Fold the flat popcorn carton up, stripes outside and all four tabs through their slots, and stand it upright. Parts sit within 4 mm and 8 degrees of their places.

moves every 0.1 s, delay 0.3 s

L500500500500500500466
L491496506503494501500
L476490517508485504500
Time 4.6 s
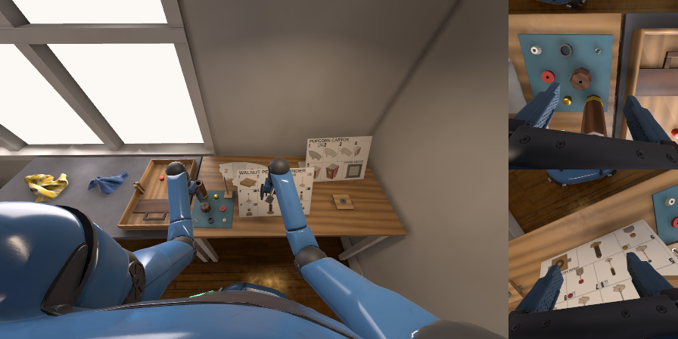C551 R522676349500600500401500517094e544643276 L418696359500600500401500517094e441648284

L466486524511479505500
L462485527513477505500
L460484528514476505500
L460484527515476505500
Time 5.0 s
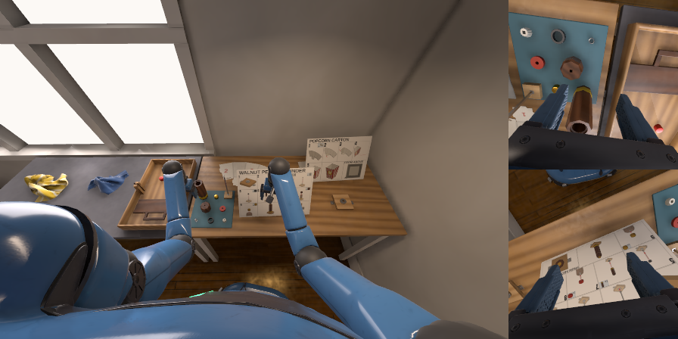C551 R522676349500600500401500517094e544643276 L411693364496600507400495502064e440648285

L460483527515476505500
L460482526515476504500
L459482526516477504500
L459482527517477504500
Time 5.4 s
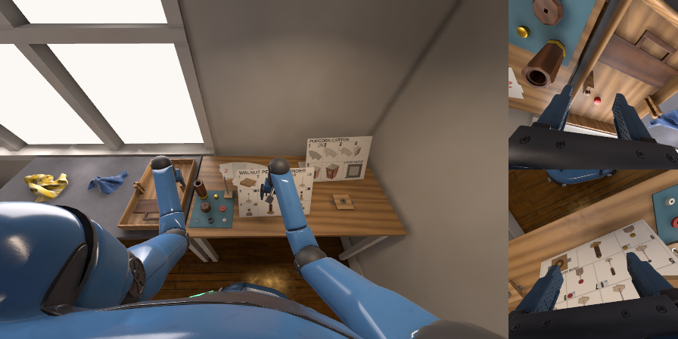C551 R522676349500600500401500517094e544643276 L394686376482595524407492464060e435645289

L461483525516479503500
L465484522515481503500
L476488515511487502500
L491495506505495501500
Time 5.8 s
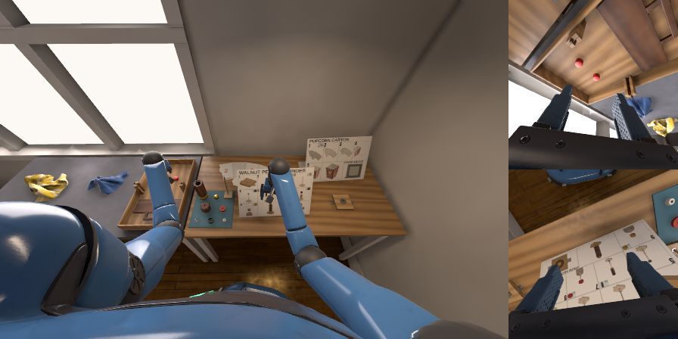C551 R522676349500600500401500517094e544643276 L375678388466586537426500433060e430641295

L499499501
hold
hold
hold
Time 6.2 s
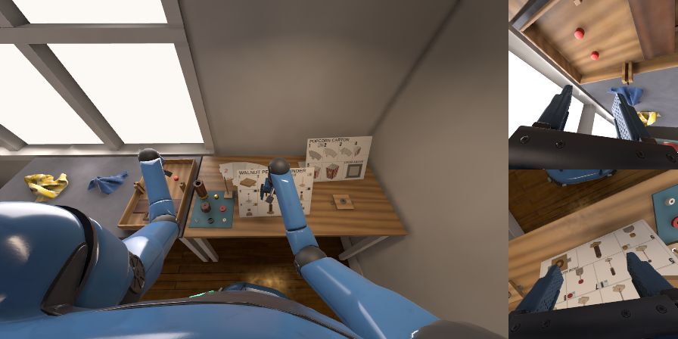C551 R522676349500600500401500517094e544643276 L367675393458581542437508422060e427638298

hold
B499503497
B497507491
B495511485
B493515480
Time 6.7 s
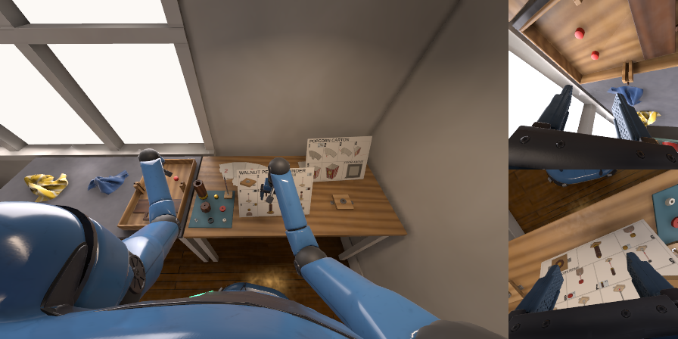C551 R522676349500600500401500517094e544643276 L367675393458581542437508422060e427638298

B491520475
B489524469
B488528464
B487531460
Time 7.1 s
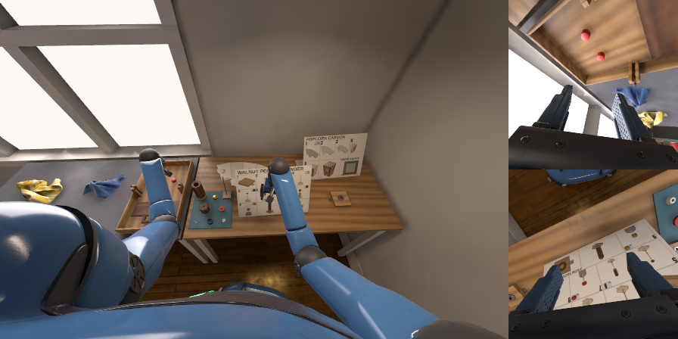C551 R522676349500600500401500517094e543643276 L367675393458581542437507423060e426638298

B486534456
B485537452
B484540449
B483541448
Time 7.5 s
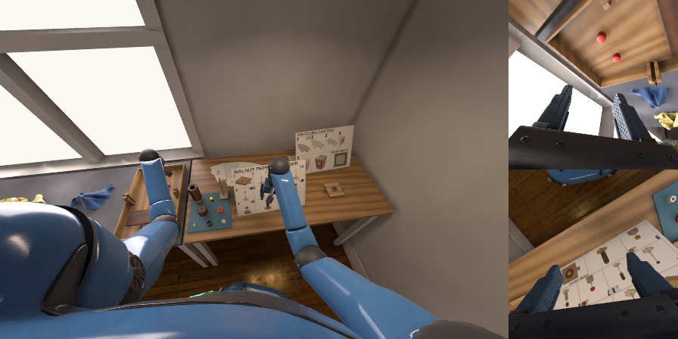C551 R522676349500600500401500517094e544643276 L367675393458581542437508423060e427638298

B483542446
B482544444
B482544443
B482544443
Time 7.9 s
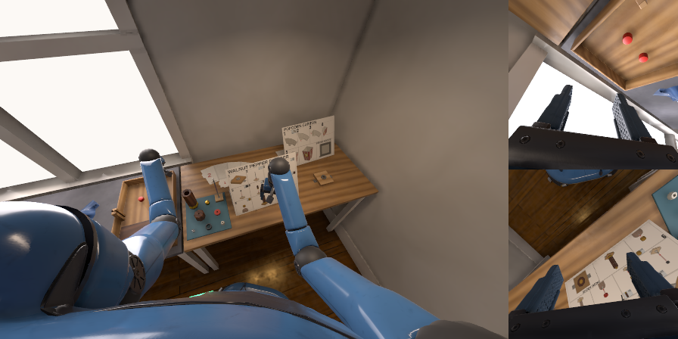C551 R522676349500600500401500517094e544643276 L367675393458581542437507422060e427638298

B483544444
B483544445
B483541447
B483539449
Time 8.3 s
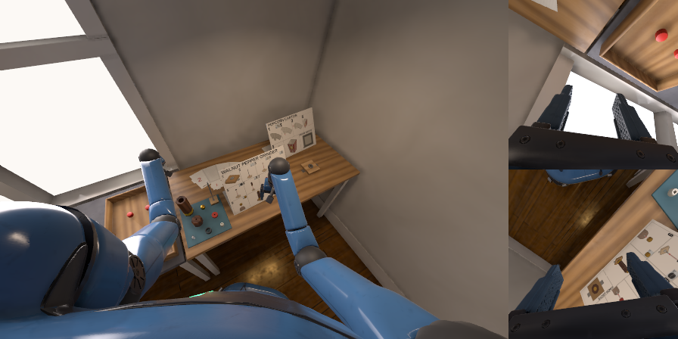C551 R522676349500600500401500517094e544643277 L367675393458581542437508422060e427638298

B485538451
B486535455
B487531459
B488528463
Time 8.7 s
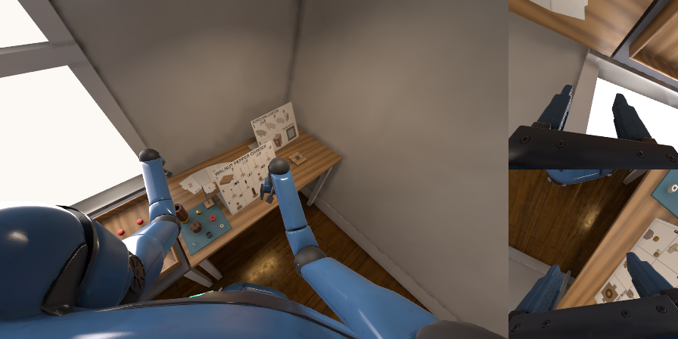C551 R522676349500600500401500517094e544643276 L367675393458581542437508422060e428638298

B489525468
B490521473
B492516479
B495512484
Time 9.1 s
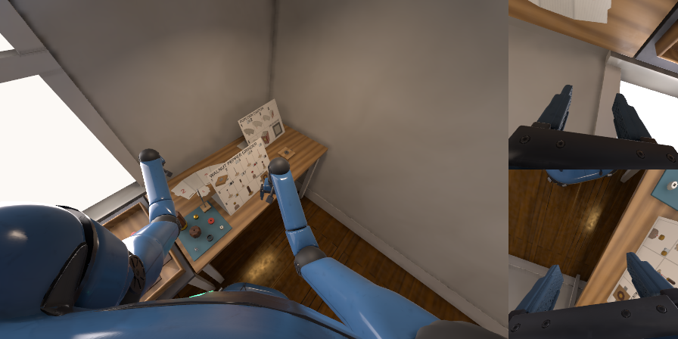C551 R522676349500600500401500517094e544643276 L367675393458581542437508422060e427638298

B497508489
B498504495
hold
hold
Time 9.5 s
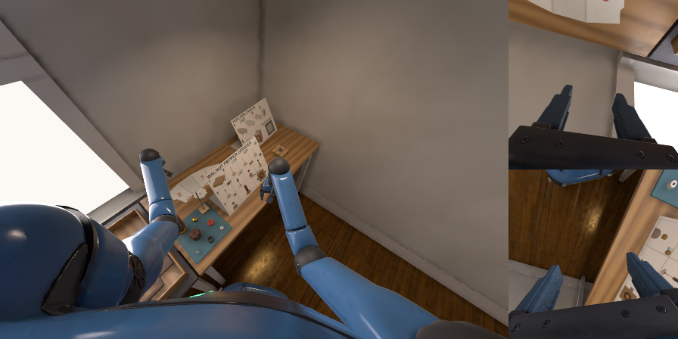C551 R522676349500600500401500517094e545643277 L367675393458581542437508422060e428638298

hold
R500499499
hold
hold
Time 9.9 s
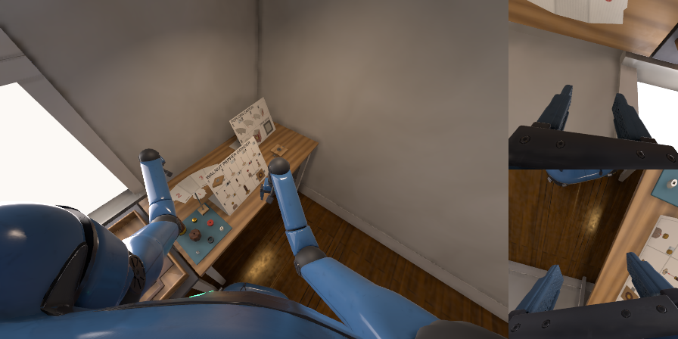C551 R522676349500600500401500517094e544643276 L367675393458581542437507422060e427638298

hold
hold
hold
R500502500 L500502500
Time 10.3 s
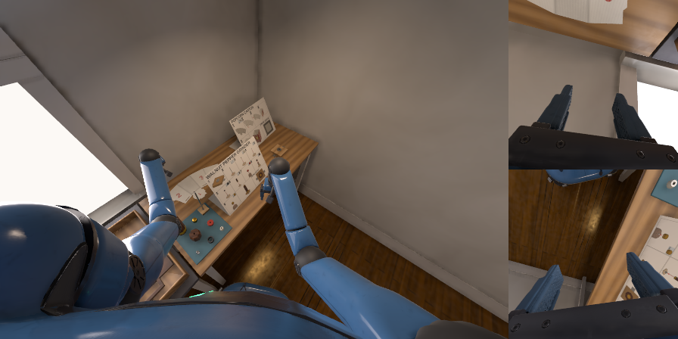C551 R522676349500600500401500517094e544643276 L367675393458581542437508422060e427638298

R500507500e500508500 L500507500e500508500
R500514499e500516500 L500514499e500516500
R500519500e500520500 L500519499e500520500
R500523500e500520499 L500523501e500520500
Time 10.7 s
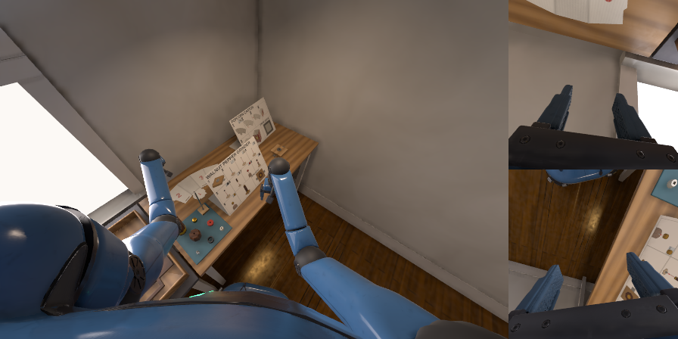C551 R522677349500600500401500517094e544643276 L367675393458581542437508423060e427638298

R500525500e500521499 L500525500e500520500
R500522500e500520499 L500522500e500520500
R500519499e500520500 L500519499e500520500
R500519499e500520500 L500518499e500520500
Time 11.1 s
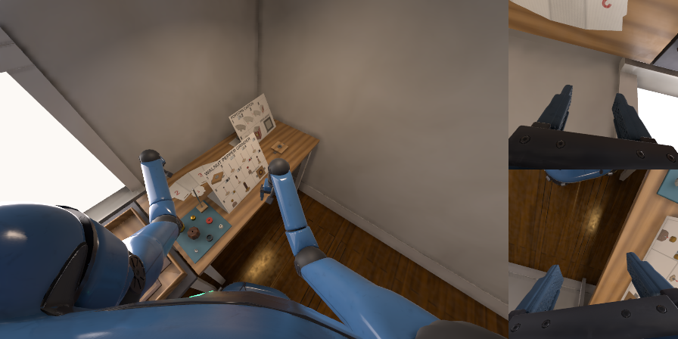C551 R522677349500600500401500517094e544642276 L367676393458581542437508423060e427637298

R500520500e500520500 L500520500e500520500
R500520500e500520500 L500520500e500520500
R500519500e500520500 L500519500e500520500
R500519500e500520500 L500519500e500520500
